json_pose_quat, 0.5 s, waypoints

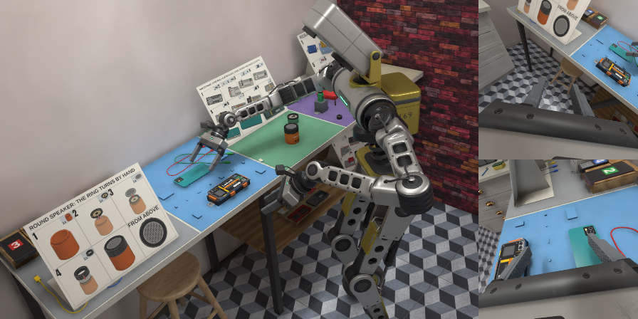R 633 -228 87, 66 48 -58, 59 -81 -1, 110. L 442 239 184, 74 -28 -61, -35 -94 0, 48. Base. Camera 577 1449 1125, -5 -85 -53, -98 14 -13
{"right": {"position": [0.633, -0.228, 0.087], "rotation": [0.145, -0.845, -0.274, -0.437], "gripper": 0.110}, "left": {"position": [0.442, 0.239, 0.184], "rotation": [0.080, 0.882, -0.160, 0.435], "gripper": 0.048}, "base": [0.000, 0.000, 0.000]}

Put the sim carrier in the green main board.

{"right": {"position": [0.655, -0.290, 0.086], "rotation": [0.143, -0.846, -0.270, -0.437]}, "left": {"position": [0.430, 0.116, 0.158], "rotation": [0.132, 0.857, -0.265, 0.422]}}
